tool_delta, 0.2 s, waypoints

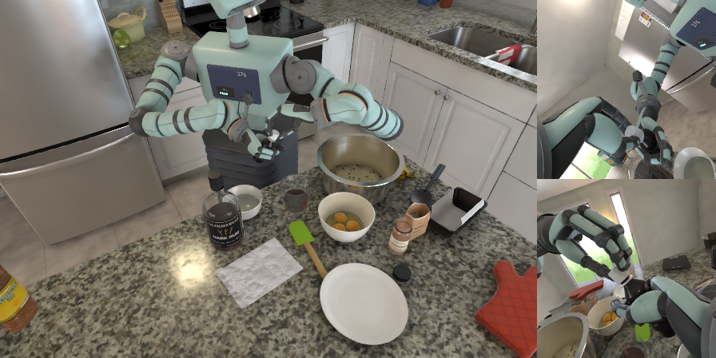R 8 564 741, 90 44 2, 1 3 -100, 0, tips 31 42 99, 17 32 90, 5 24 64. L -5 494 735, -55 84 3, 82 54 -20, 13, tips 13 -27 104, 14 -53 105, 3 -50 105. Camera 1687, -3 66 75, 100 5 0

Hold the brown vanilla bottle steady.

R500500500500501499500t500509496i499495496m499501492 L500500499500500493487t504473487i503521491m501508496
